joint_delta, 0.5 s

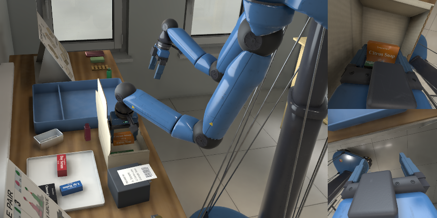R joints 29 15 101 13 -107 -54, 505 -398 141, 22 13 -97, 50 -87 0, 94. L joints -17 10 94 8 -95 -41, 504 55 65, 10 -18 -98, -86 -51 0, 79. Torso joints 680. Base. Camera 110 1205 925, 18 -84 -51, -97 -24 7

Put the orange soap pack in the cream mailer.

R500500501500500500500 L504499422502581482511 B500500500
